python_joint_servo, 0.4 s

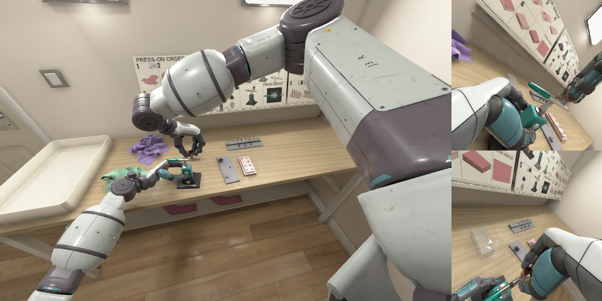R joints 138 28 -122 105 86 -97 151, 709 -156 192, 0 2 -100, 17 -99 -2, 17, tips 21 36 153, 30 74 155, 5 74 154. L joints 62 23 -45 82 108 -45 10, 725 -118 69, -44 -86 -26, -89 45 0, 30, tips 22 -33 153, 30 -83 155, 6 -84 154. Torso joints 445. Camera 207 -42 610, 67 -38 -64, -50 -87 0
right.servo_j([2.409, 0.496, -2.121, 1.826, 1.497, -1.695, 2.640])
right.gripper.move(0.017)
right.move_thumb(0.021, 0.036, 0.153)
right.move_index(0.030, 0.074, 0.155)
right.move_middle(0.005, 0.074, 0.154)
left.servo_j([1.085, 0.402, -0.785, 1.439, 1.881, -0.792, 0.174])
left.gripper.move(0.030)
left.move_thumb(0.022, -0.033, 0.153)
left.move_index(0.030, -0.083, 0.155)
left.move_middle(0.006, -0.084, 0.154)
torso.move(0.445)

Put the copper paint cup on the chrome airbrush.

right.servo_j([2.409, 0.496, -2.121, 1.825, 1.498, -1.695, 2.638])
right.gripper.move(0.022)
right.move_thumb(0.021, 0.034, 0.153)
right.move_index(0.029, 0.077, 0.155)
right.move_middle(0.006, 0.076, 0.154)
left.servo_j([1.083, 0.403, -0.784, 1.442, 1.881, -0.791, 0.174])
left.gripper.move(0.015)
left.move_thumb(0.024, -0.059, 0.146)
left.move_index(0.030, -0.064, 0.149)
left.move_middle(0.007, -0.073, 0.151)
